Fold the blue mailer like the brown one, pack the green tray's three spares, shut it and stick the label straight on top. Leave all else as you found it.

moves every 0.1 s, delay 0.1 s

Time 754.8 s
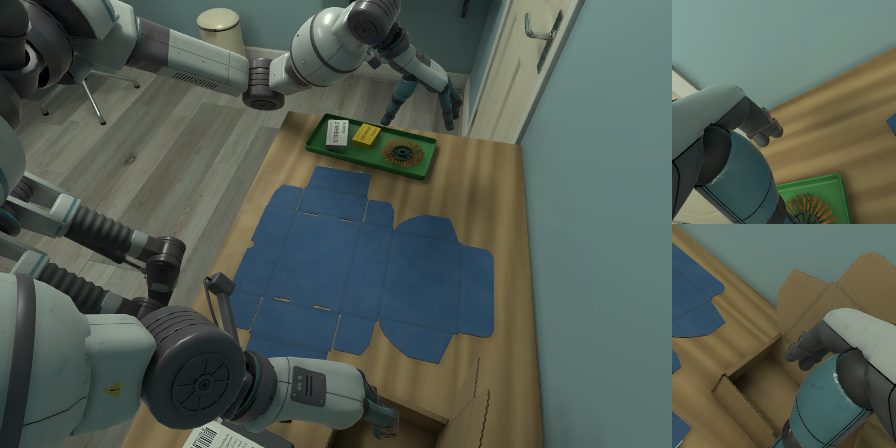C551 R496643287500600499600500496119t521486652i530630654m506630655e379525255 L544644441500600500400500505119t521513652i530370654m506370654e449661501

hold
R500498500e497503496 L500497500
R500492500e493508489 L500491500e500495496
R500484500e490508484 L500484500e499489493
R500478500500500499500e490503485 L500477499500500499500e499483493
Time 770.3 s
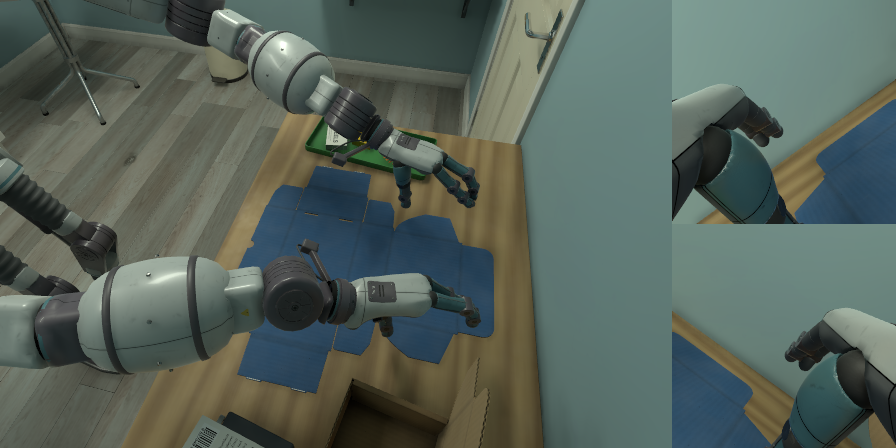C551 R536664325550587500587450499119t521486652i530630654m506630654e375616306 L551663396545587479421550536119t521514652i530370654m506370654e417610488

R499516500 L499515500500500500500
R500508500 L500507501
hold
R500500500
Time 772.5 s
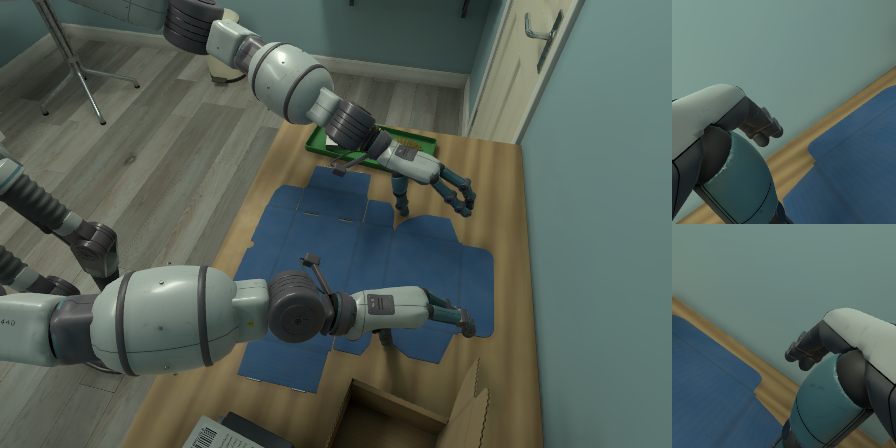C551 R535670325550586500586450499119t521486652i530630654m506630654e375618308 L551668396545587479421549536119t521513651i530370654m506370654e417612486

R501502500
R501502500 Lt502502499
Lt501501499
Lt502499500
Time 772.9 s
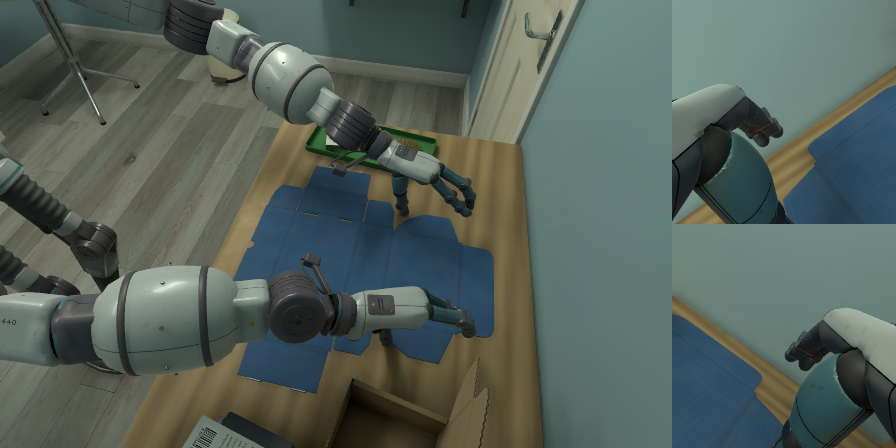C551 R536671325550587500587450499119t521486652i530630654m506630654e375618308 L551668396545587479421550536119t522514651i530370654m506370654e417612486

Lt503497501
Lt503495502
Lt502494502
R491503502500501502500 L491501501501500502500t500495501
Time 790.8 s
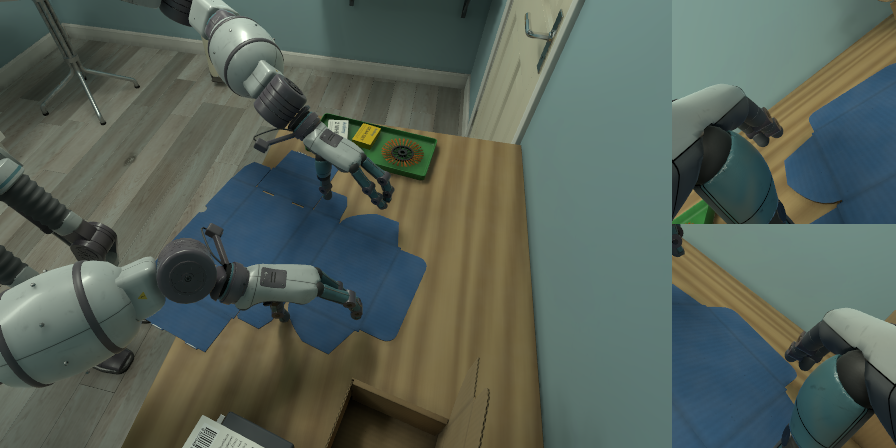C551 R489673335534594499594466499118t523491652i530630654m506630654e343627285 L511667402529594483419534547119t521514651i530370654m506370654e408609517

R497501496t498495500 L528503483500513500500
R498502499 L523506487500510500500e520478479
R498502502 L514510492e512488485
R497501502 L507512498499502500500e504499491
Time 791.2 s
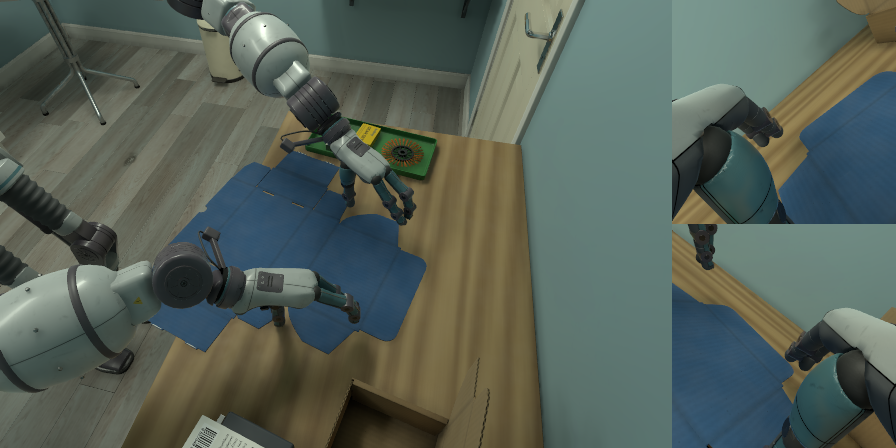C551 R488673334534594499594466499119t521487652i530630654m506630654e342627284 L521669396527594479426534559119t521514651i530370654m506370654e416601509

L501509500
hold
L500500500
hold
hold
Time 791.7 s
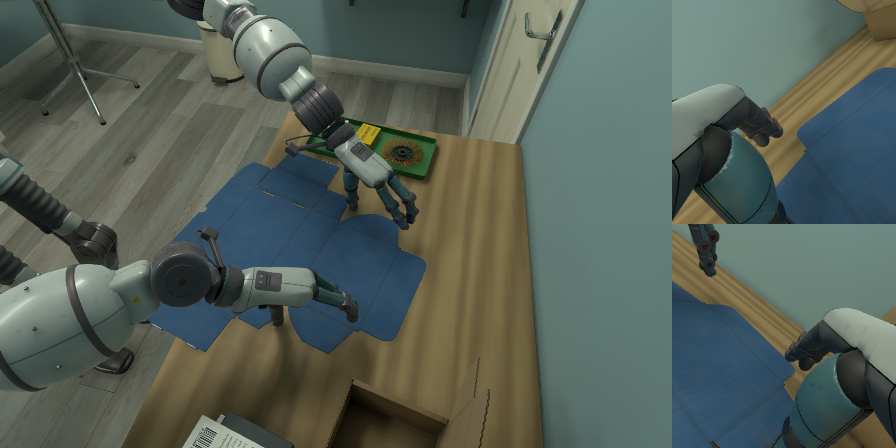C551 R487673335534594499594466499119t521487652i530630654m506630654e342627284 L521671396526594478427534559119t521514651i530370654m506370654e416602508

hold
hold
L499499501
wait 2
R500501500
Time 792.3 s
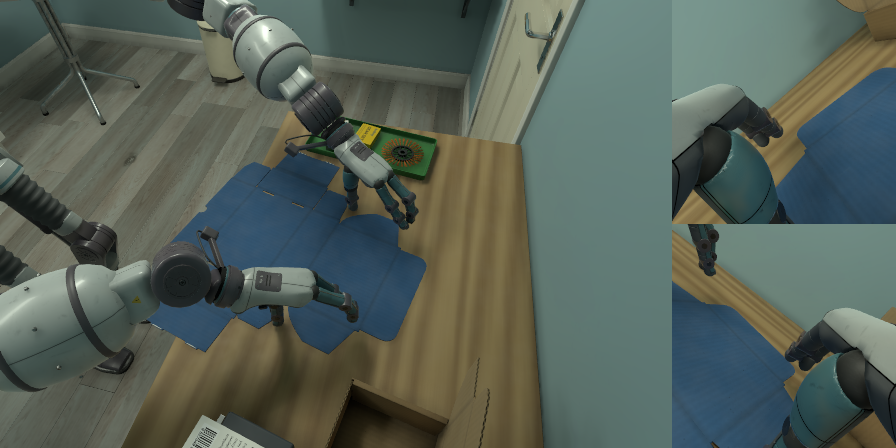C551 R487673335534594499594466499119t521486652i530630654m506630654e342627284 L521671396526594478427534559119t521514651i530370654m506370654e415602508

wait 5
Rt501499500
hold
hold
hold
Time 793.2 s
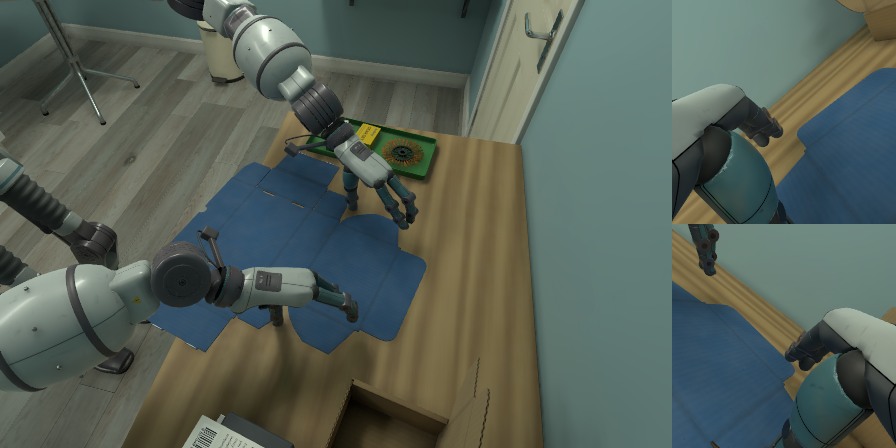C551 R487673335534594499594466499119t521486652i530630654m506630654e342627284 L521671396526594478427534559119t521514651i530370654m506370654e415602508

L500501500
hold
L500501500
L500501500
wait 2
L501501500
L496501502500498500500t501500500
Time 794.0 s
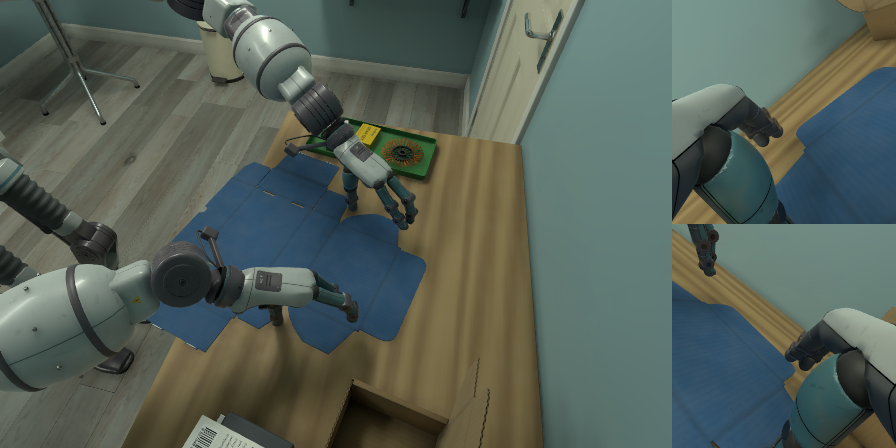C551 R487673335534594499594466499119t521486652i530630654m506630654e342627284 L521671396526594478427534559119t521514652i530370654m506370654e415602508

L486502508501495500500
L480502513501492499500
L480501514500491499500
L481501512500491500500t500502500
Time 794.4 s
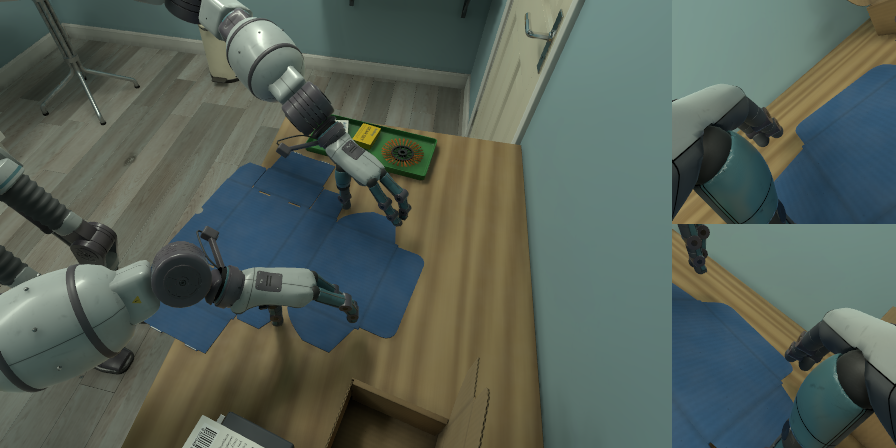C551 R487673335534594499594466499119t521486652i530630654m506630654e342627284 L515671399528594481422534553119t521512652i530370654m506370654e409609514

L481502511500492500500t500503499
R501500500501500499500t501500500 L481501510500492499500
L481501511500492499500t501502499e486512512
R500500501 L483501508500493500500e489508509
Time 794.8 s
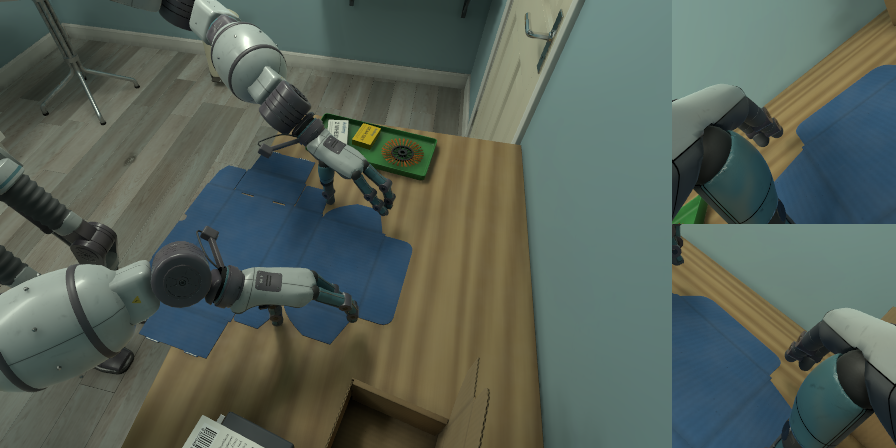C551 R487673335534594500594466499119t521485652i530630654m506630654e342627284 L507671404530594485417534543119t521513652i530370654m506370654e403615520

L491501505500496500500t501502499e494505505
Le498502501
Lt500501500
Lt500499500
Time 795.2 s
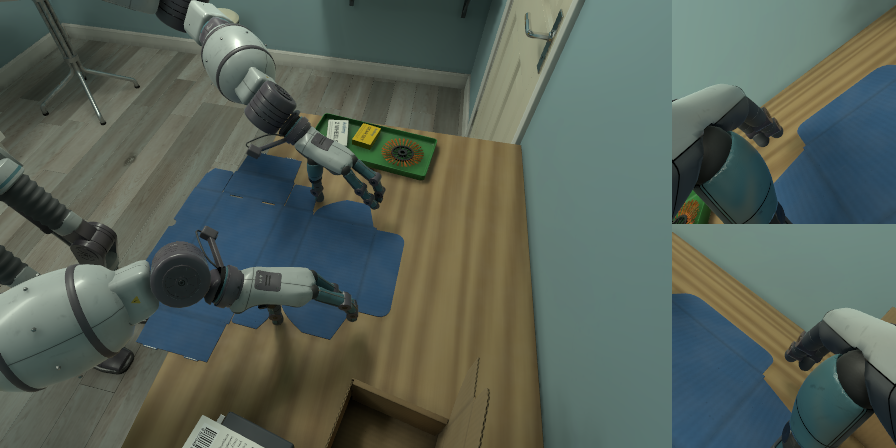C551 R487673335534594500594466499119t522486652i530630654m506630654e342627284 L504671406531594486414534539119t522514651i530370654m506370654e401616521

hold
Rt499500500 Lt500497501
Lt500496501
R497491499500501500500t499508501i500497501m500496500 L501495499t500494502
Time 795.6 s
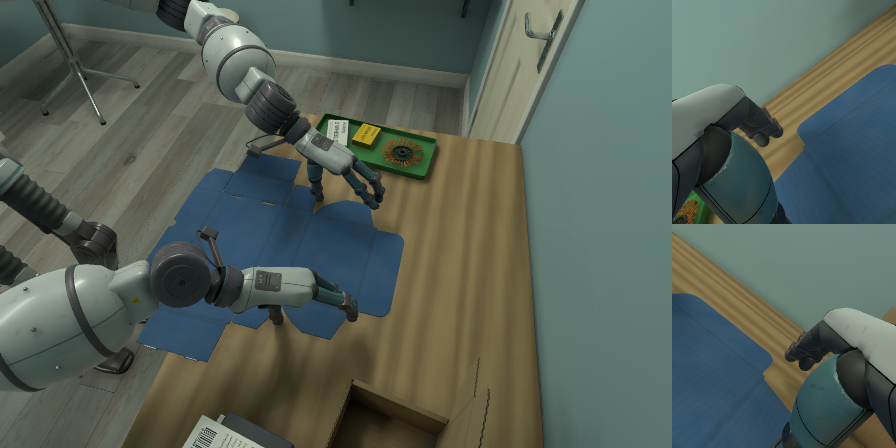C551 R487673335534594500594466499119t522486652i530630654m506630654e342627284 L504671406531594486414534539119t522513651i530370654m506370654e402616521

R491473498500502501500t500510501i500493501m500493500 L503485499
R477470496500503502500i500491501m500490500 L505476496500500500500t500501500
R459486496500505504500t500504500i500496500m500495500e475494481 L507476492501499502500t500504499
R446503496501506505500i500496500m500495500e466500481 L510483485502498505500t500505499
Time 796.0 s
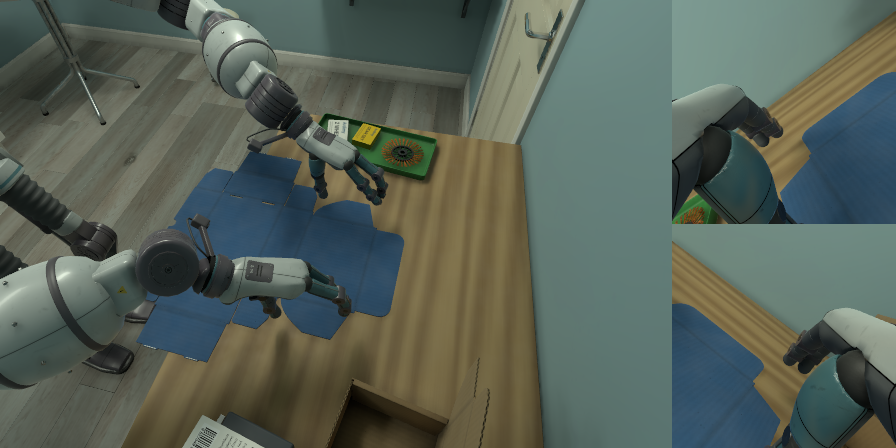C551 R481664334533595499594467496105t522496653i530621655m506622654e336625278 L506664405531594486414533539119t522510652i530370654m506370654e404613520

R443507495501506505500t500507501m500499500e463501482 L514491479503497507500
R444508494501506505500t500501500i500500499m500499500e463499483 L516496476503496508500
R444508495501507505500t500501500i500501500m500499500e464497484 L517498476503496508500
R443507495500507506500t500497500i500499500e465495485 L517497477503497508500
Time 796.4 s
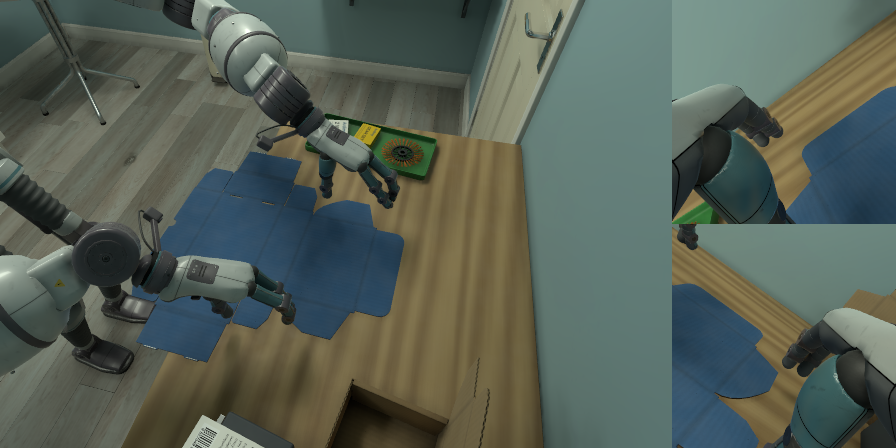C551 R457666332527596497595473486099t522500653i530619654m506620654e320625271 L511661397521597491409523536119t522514652i530370654m506370654e413609507

R443507496500506506500i500499500e465493486 L516497477503497508500
R446508496501506506500i500499500e466492487 L515497477503496507500
R451512495501506505500e469493489 L515499476503496507500
R464517496500504504500e477497493 L516499476503496508500
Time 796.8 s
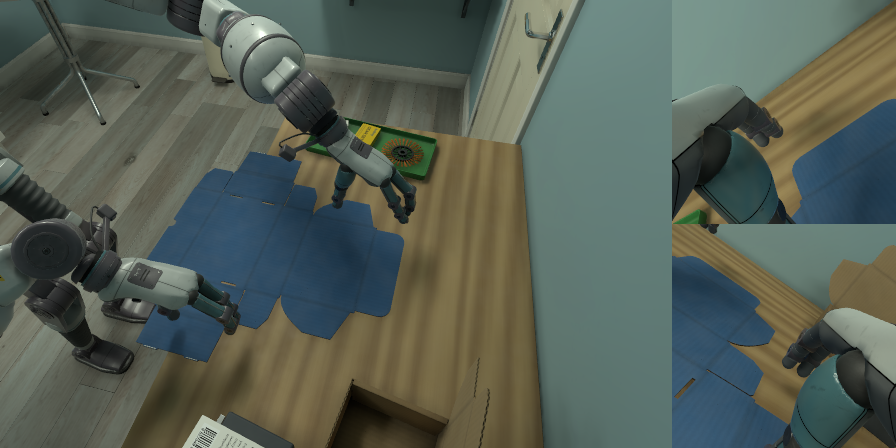C551 R434669330520598496595480477101t521497653i530618655m506619654e306622266 L517660387510599496406510532119t522514652i530370654m506370654e420605490

R482520499500502503500e488502499 L517498476503497508500
R495521500 L517498477503497508500
R500521500 L516499477503496507500
R500517500 L512499482503497505500
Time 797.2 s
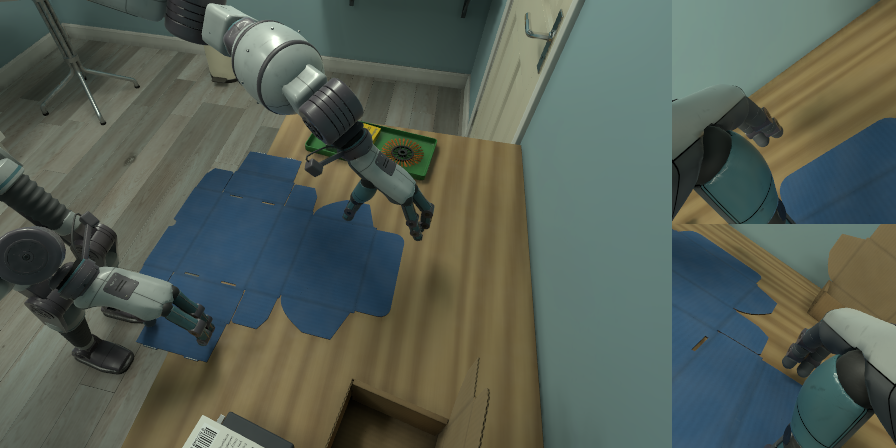C551 R426677330517598496595483474101t521497653i530618655m506619654e302624266 L524660378497600500404497527119t522514652i530370654m506370654e424599469

Rt500501500 L506499491
L502501498
R500510500t500501500 L501502500500500500500
hold
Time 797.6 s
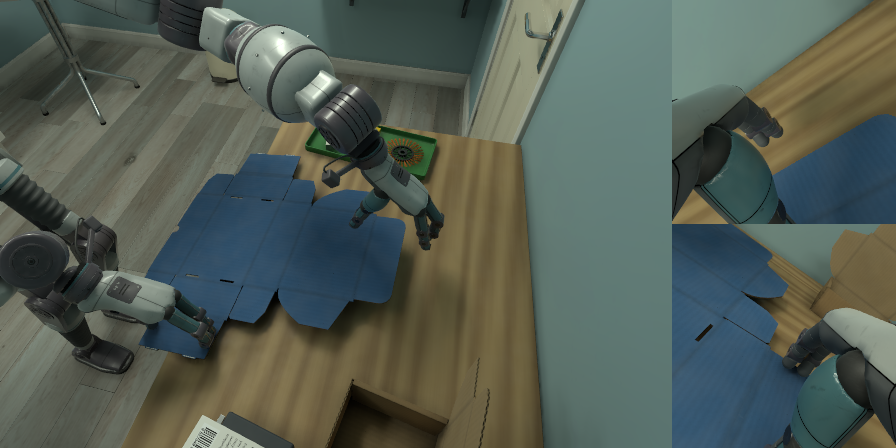C551 R426677330517598495595482474101t521498653i530618655m506620654e302624266 L525659374494600502404493526119t522514652i530370654m506370654e425598464

Rm500498502
Rt500501500 Lt504498501i500498499
Lt536476503i501488495m500491499
Rm500498501 Lt567440490i504470484m500478495
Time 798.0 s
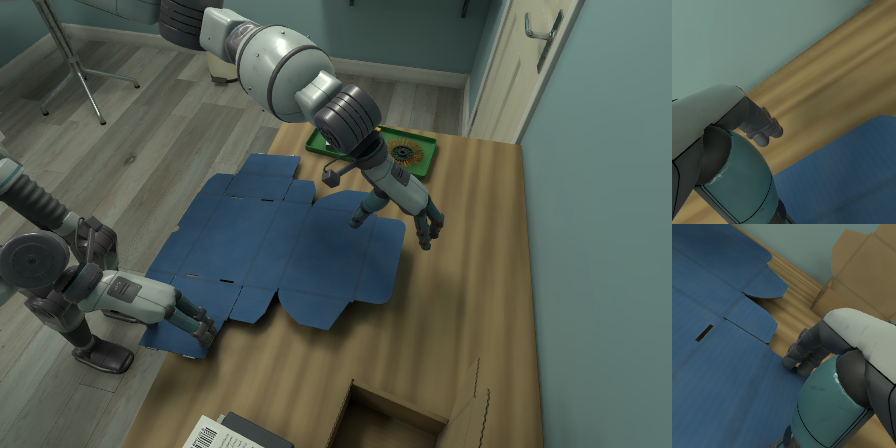C551 R426677330517598496595483474101t521498653i530618655m506619655e302624266 L525659374493600502404493526119t525512652i530369653m506369654e425598464

Lt567407465i506463475m500461487
Lt526394445i506467472m501454476
Lt486417451i504479479m501473484
Rm500497500 Li502490489m500487489
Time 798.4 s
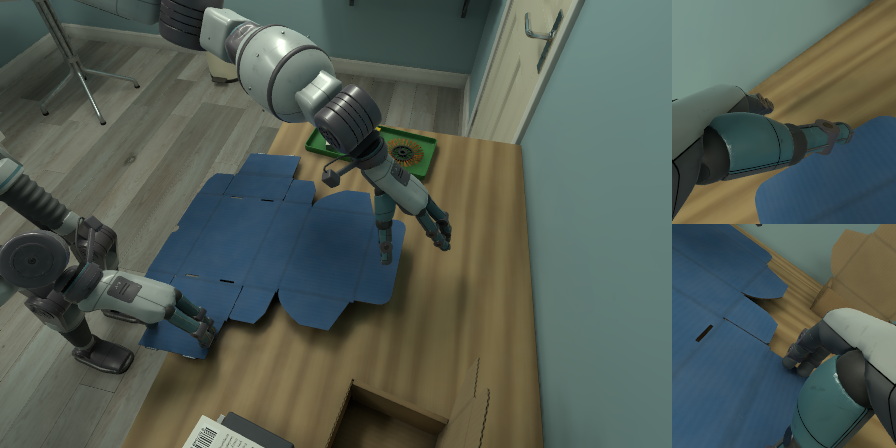C551 R426677330517598496595483474101t521497653i530618655m506619655e302624266 L525659374493600502404493526057t600403609i536330628m506321636e425598464

Lt483485492i501497496m500494494
Lt493496499i499518512m500505504
Rm500497501 Lt501502502i497546515m500535517
Lt505505504i497559507m500563514
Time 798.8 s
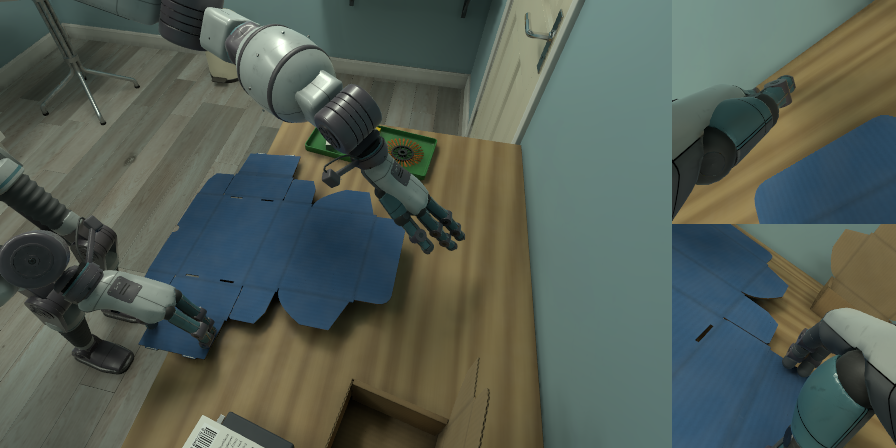C551 R426677330517598496595483474101t521497653i530618655m506619654e302624266 L525659374493600502404493526026t577375594i536338634m506319634e425598464

Lt504505504i498549492m500564498
Rt501502500 Lt505504501m500541491
hold
Rm500496501 Lt502502501i500503498m500506498
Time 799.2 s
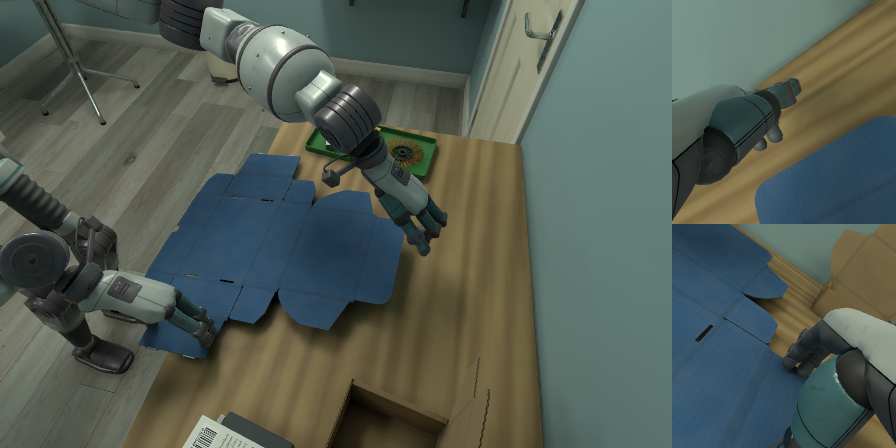C551 R426677330517598496595483474101t521497653i530618655m506619654e302624266 L525659374493600502404493526000t582380597i533398631m506392639e425598464

hold
Rt501503501 L502508500t500501501
L502524500
L502537499e496511491
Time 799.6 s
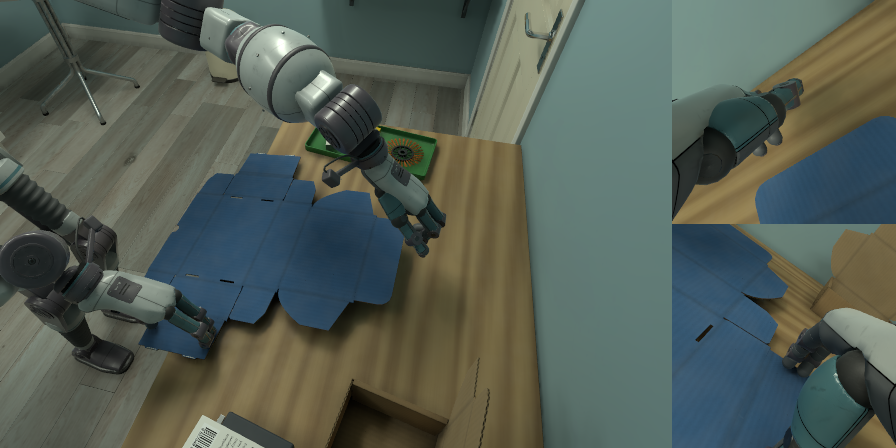C551 R426677330517598495595483475101t521497653i530618655m506619654e302624266 L526661374493600502404493526000t583382598i533399630m506395637e424599463

L503542499e495512489
L500535500e495512494
L490528502
Rt500503501 L484518505
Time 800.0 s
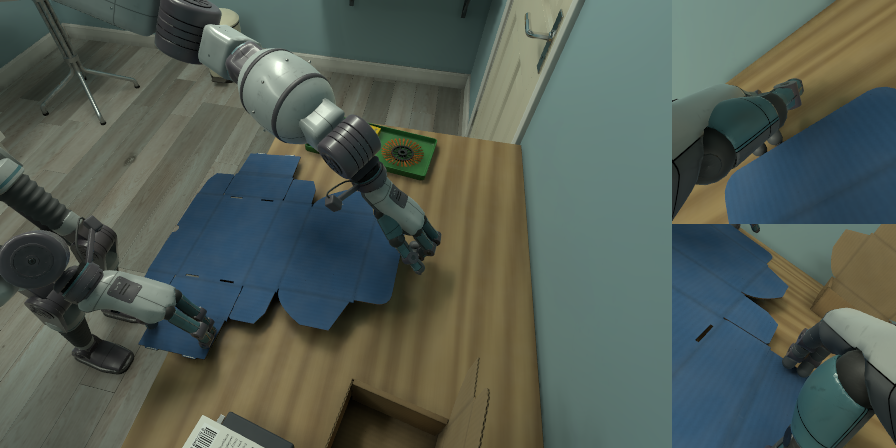C551 R426677330517598496595483475101t522497653i530618655m506619654e302624266 L525677374493600502404493526000t583382598i533399630m506395637e422605461

Rm500496501 L480511506
R501511500501500502500 L482507504
R502513499502500506500t500503501m501495501 L490504502
R503515499503500510500 L497494500
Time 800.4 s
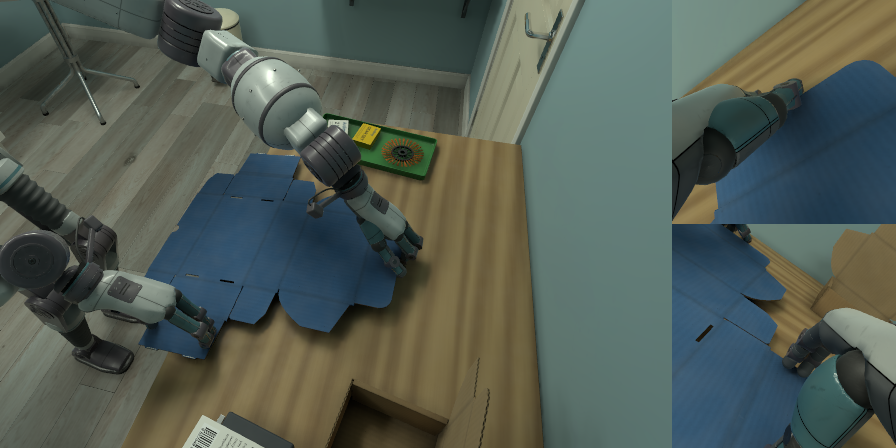C551 R427677330515599496595485474101t521497653i530618655m506619654e304623266 L518680377494600502403494525000t583382598i533399630m506395637e420608469

R503517499503500512500i500499500m500498500 L498477498
R501518499502500510500t501507501i500496501 L496459498500501502500e508482512
Rt501513501i500493501m500497501 L492451500501500503500t501501500i500502500e509478514
R498516500501500502500t501514501i500493501 L488449503502500504500e508478515
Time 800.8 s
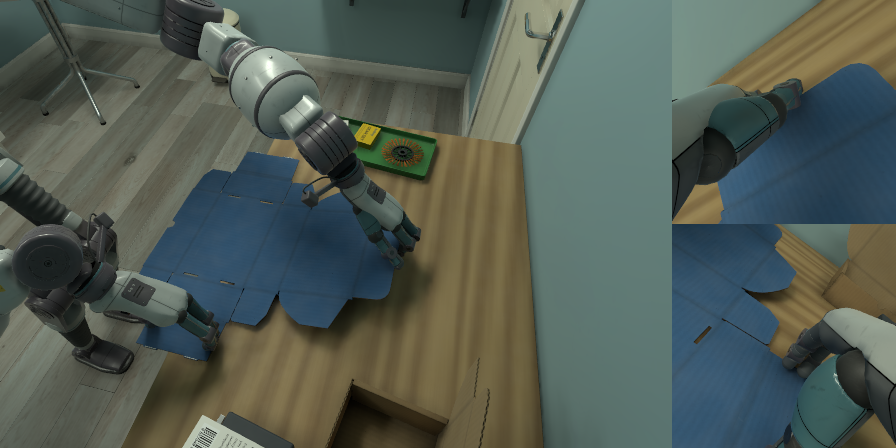C551 R428678330502600499597498474101t520496653i530617655m506618653e309623267 L516668377492600502404492525000t583382598i533399630m506395637e423603474

L482448503502500505500e507479515
R498517499t502512501i500495500 L477446505502500507500i500501499e507478516
Rt502510501i500497500m500497501 L471448507502500509500e506478516
Rt502508501i500499500 L466452509503500511500
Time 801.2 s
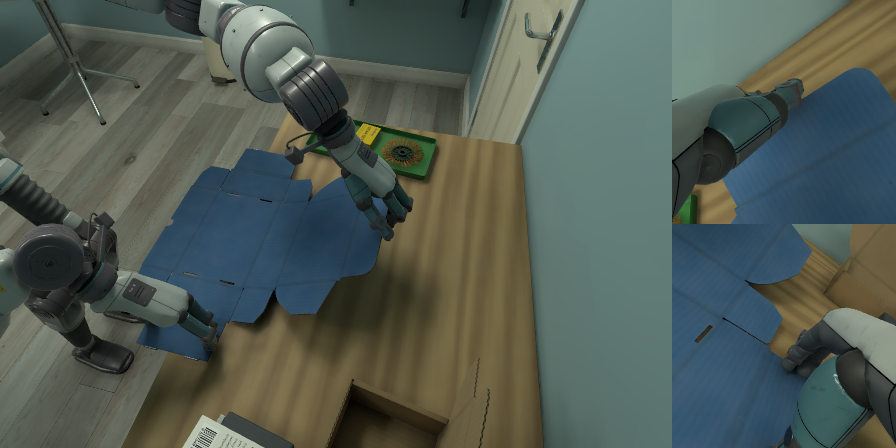C551 R427678330502600500597498474099t520497653i530614655m506618654e309623267 L506646379485599504404485525000t583383598i533400630m506395637e425594481

Rt501507501i500501500m500498501 L463457509503501513500
Rt501505501 L462466509504501515500
Ri500502500m500499501 L462475509505500517500
Rt501504501 L461484509505500518500e502492503
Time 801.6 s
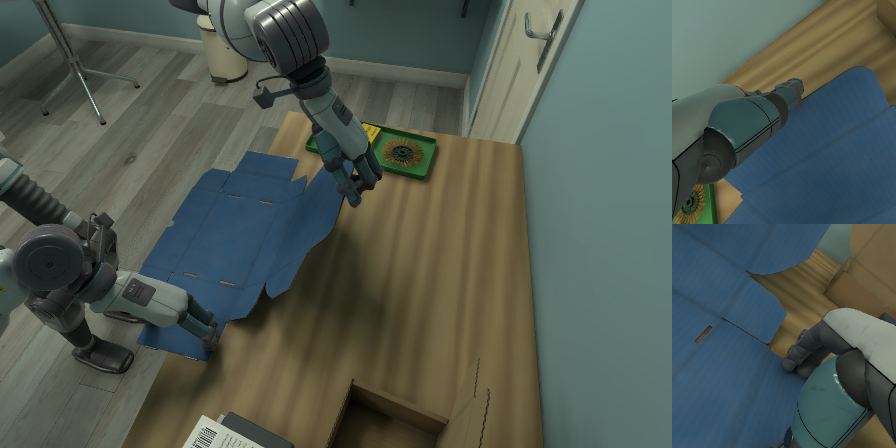C551 R427678330502600500597498474099t520497653i530614655m506619654e309623267 L489629384469595509409467524000t583383598i533399629m506395637e426589485

Rt501503501 L459493510504500517500t500499500e500497507
Ri500502500 L456502511504500514500t499499501
L455508511504501511500t499500501i500501501
L456513511i500500501
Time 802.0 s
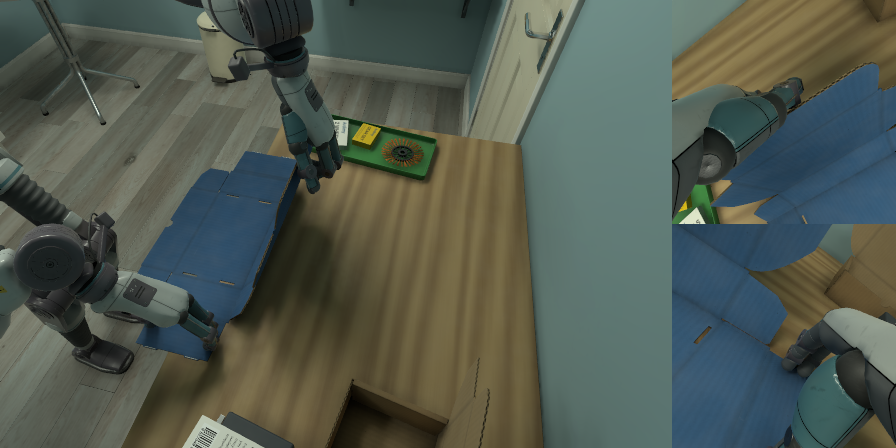C551 R427678330501600500597499474100t519496653i530615655m506618653e309623267 L469626389451586512417449522000t583382598i533400629m506395637e425591490

Rt502506501i500500499m500498501 L459519510500500499500t500501501
Rt502508501i500498500 L462526509498500492500i500499500
L466527508497500488500e484516533
Rt502507501i500499500 L469529507497500486500
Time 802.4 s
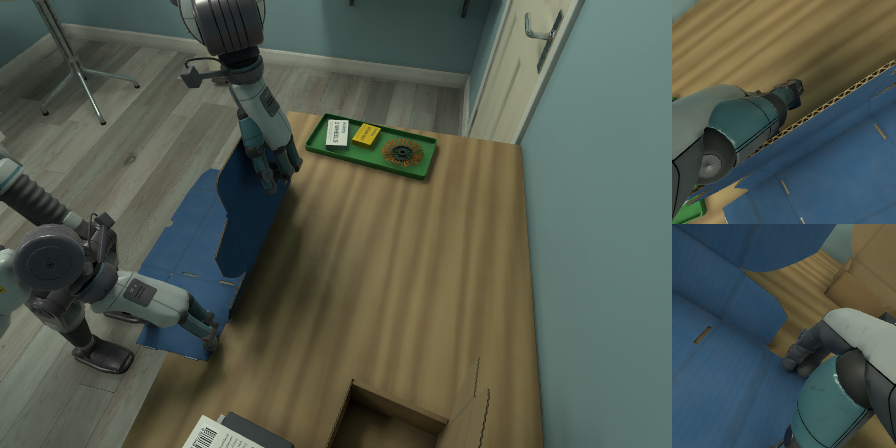C551 R427678330501600500597499474100t520496653i530616655m506618653e309623267 L452634394456589512414455523000t583382599i533400630m506395637e419598503

Rt502505501i500500501 L472531507497500486500
Rt502504501i500501500m500499501 L475535506497500486500
L477536506496500487500m501500500
Rt502505501i500500499 L480537505497501489500
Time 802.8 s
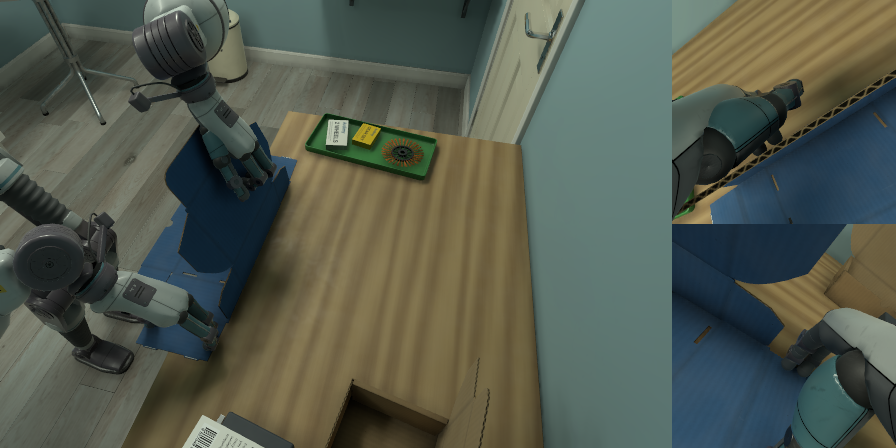C551 R427678330501600500597499474100t520496653i530616655m506619653e309623267 L441647396477597507406476524000t583382599i533399630m506395637e411606514

L486537503497501490500t500500499e484517516
L493536501498500492500e486515511
Rt502504500 L499533500499500494500e488514506
Ri500501500 L504528499499500496500e492511503
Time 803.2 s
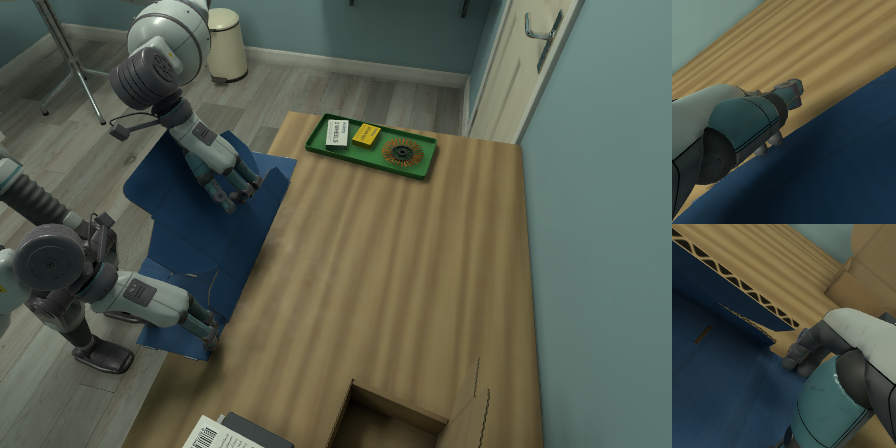C551 R427678330501600500597499474100t520496653i530616654m506619653e309623267 L436661398491600503404491525000t583382598i533399630m507395637e405613519

Rt502503500 L505522498
Rt502503501 L506515498m499500501
L504514499
L501516500
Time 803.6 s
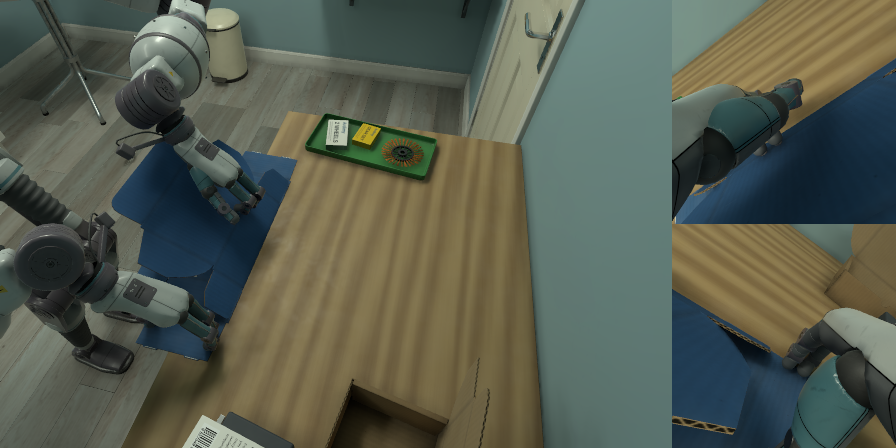C551 R427678330501600500597499474101t520496652i530617654m506618653e309623267 L438668397495600502404494526000t583382598i533399630m507395636e403615519

L499517500m500499503
L498519501
L498521501
L497521501m500497507
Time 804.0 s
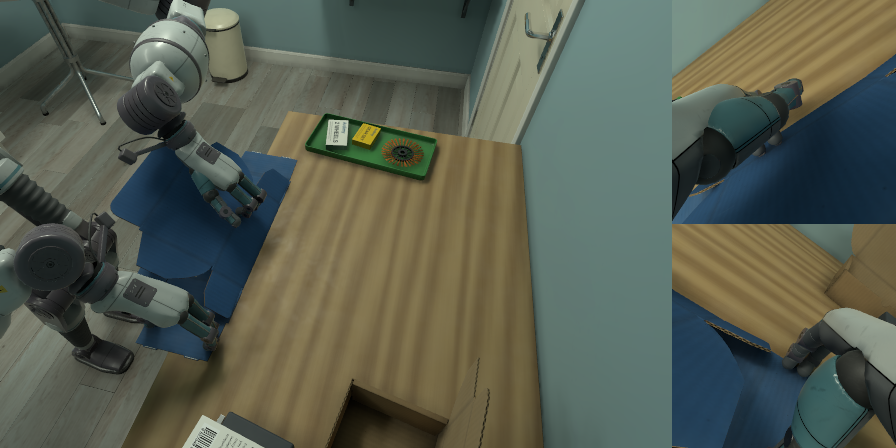C551 R427678330501600500597499474101t520496653i530617654m506619653e310623267 L438670397497600501403497526000t583382598i533399630m507397632e402617519

L497520501m500496509
Ri500501500 Lm500496510
Lm500495511
Lm500494511
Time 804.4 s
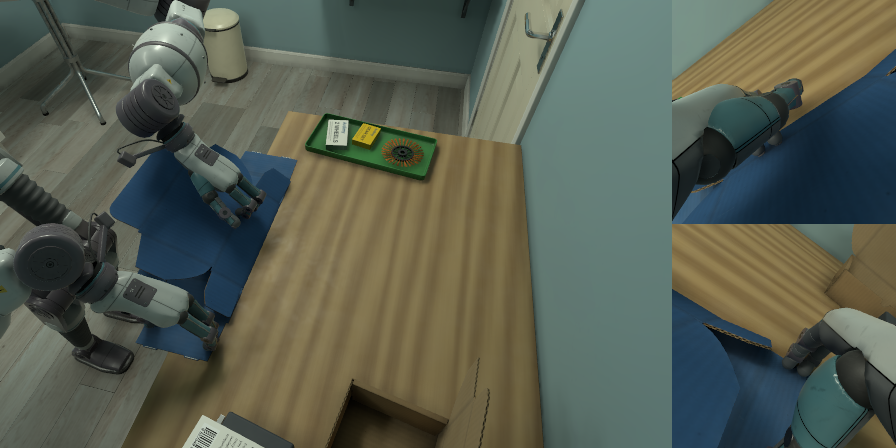C551 R427678330501600500597499474101t520497653i530617654m506619653e310623267 L438671397498600501403498526000t583382598i533399630m507398632e402617520

L498519501m500493511
L497523501
L497527501m500492511
L497526501m500491511
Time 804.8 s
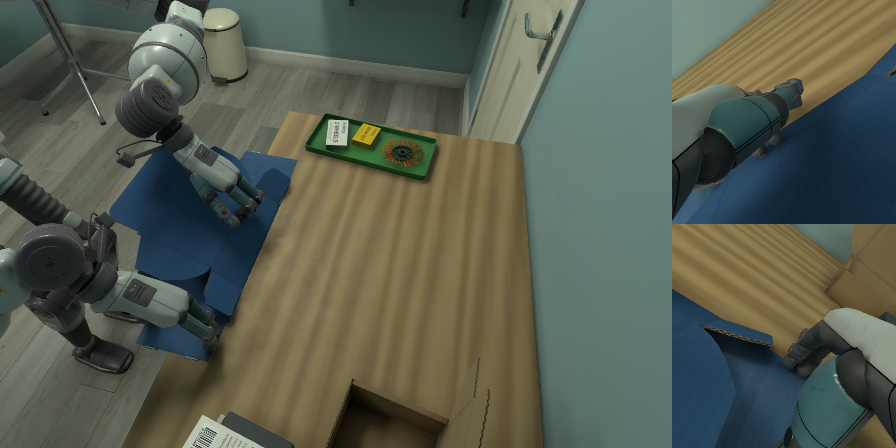C551 R427678330501600500597499474101t520497653i530618654m506619653e310623267 L437671397499600501403499525000t583382598i533399630m507398634e401618520

hold
hold
hold
Lm500490511
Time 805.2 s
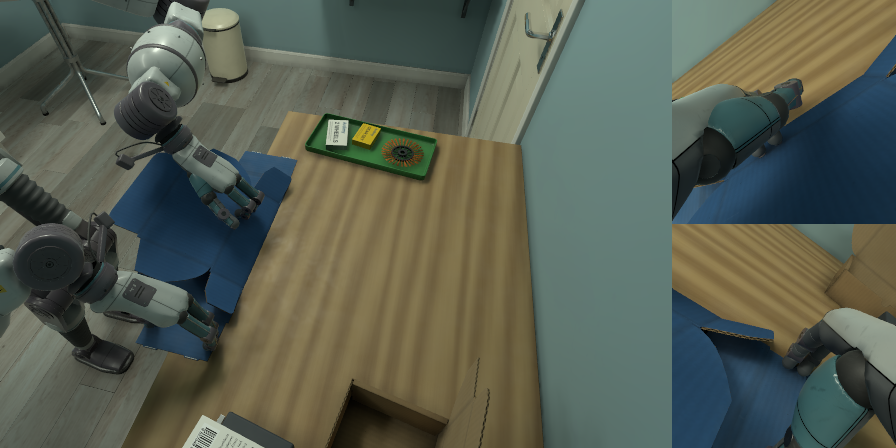C551 R427678330501600500597499474101t520497653i530618654m506620653e310623267 L437672397500600501403500525000t583382598i533399630m507398633e401618520

hold
hold
Lm500489511
hold
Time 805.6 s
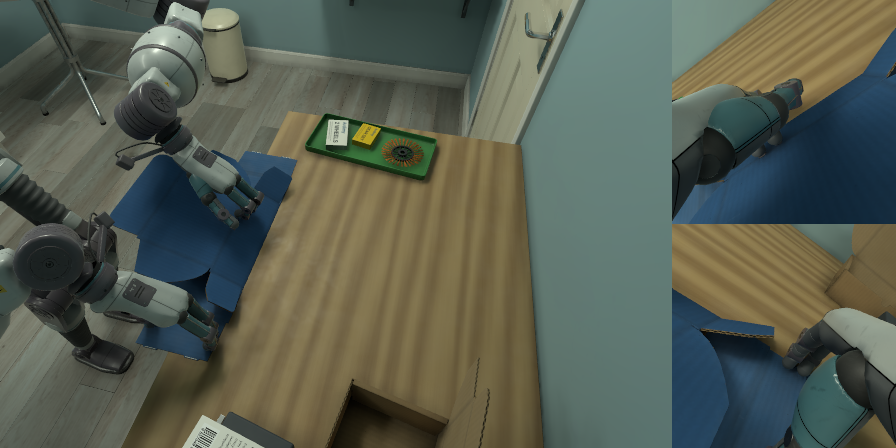C551 R427678330501600500597499474101t520497653i530618654m506620653e310623267 L437672398500600501403500525000t583382598i533399630m507399633e401618520

hold
Lm501488511
hold
Lm501487510
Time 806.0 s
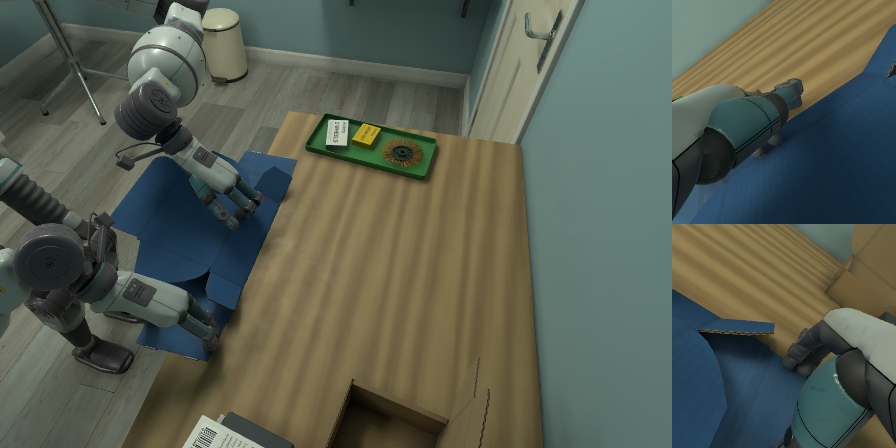C551 R427678330501600500597499474101t520497653i530618654m506620653e310623267 L437673398499600501403499525000t583382598i533399630m507399634e401618520

hold
Lm500486510
hold
hold
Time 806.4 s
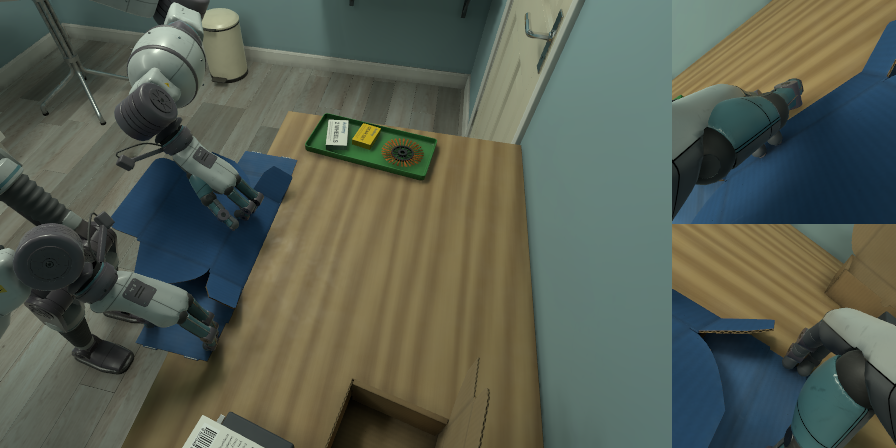C551 R427678330501600500597499474101t520497653i530618654m506620653e310623267 L437673398499600501403499525000t583382598i533399630m507399634e401619520

Lm500485510
hold
L501517500
L503509499e503496498
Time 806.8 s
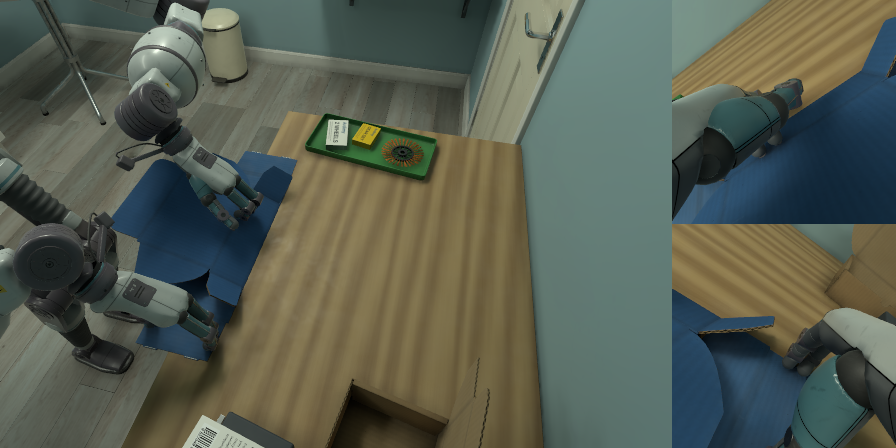C551 R427678330501600500597499474101t520497653i530618654m506620653e310623267 L436673398499600501403499525000t583382598i533399630m507399634e401619520

L506500499m500484510e506493498
L507495499m500485508e506492498
L505492499
L502487500501500506500m500489503
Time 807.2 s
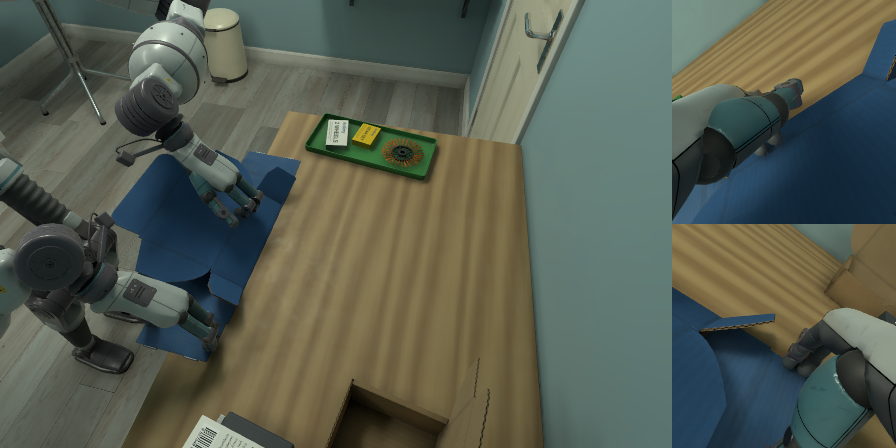C551 R427678330501600500597499474101t522497653i530618654m506619653e309623267 L437669397496600502403496526000t583382598i533399630m507390642e403616519

L497485501502500507500m499491502
L493481502502500508500m499496501
L492476501502500508500m499502499
L493470501502500508500m500506498e511484496
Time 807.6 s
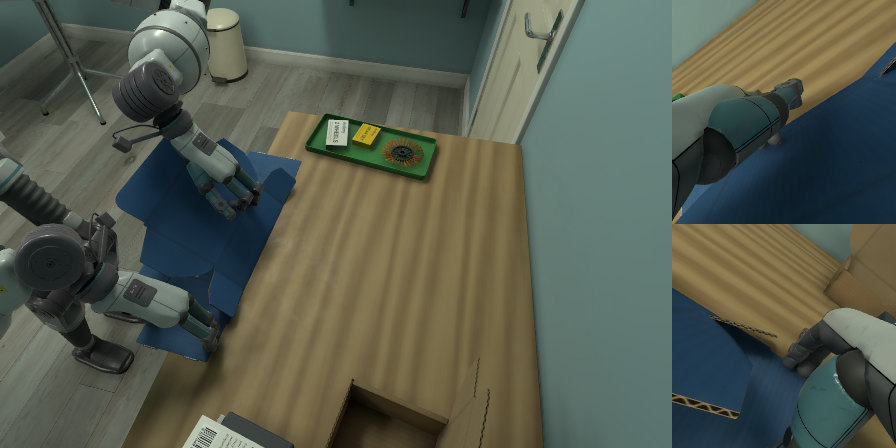C551 R428678330501600500596499474101t521496653i530618654m506618653e309623267 L434661398488599503404487525000t583382598i533399630m506380644e405612519

L495464500503500509500m500508497
L500458499503500509500m500509497
L504455498503500509500m500509496
L509453497502500509500e517477486
